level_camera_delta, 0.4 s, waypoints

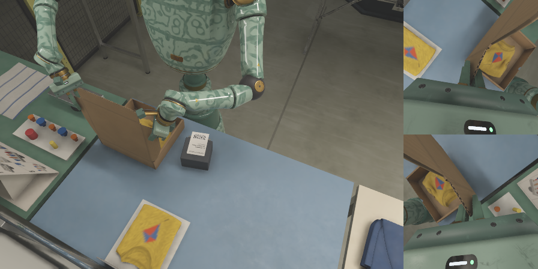R -503 814 695, 31 87 -38, -79 2 -62, 10. L -203 811 543, -50 87 0, 1 0 100, 6. Base. Camera 1060, -2 83 56, 100 3 0

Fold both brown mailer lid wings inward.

R507500504500529501499 L498500508500471500503 B500500500
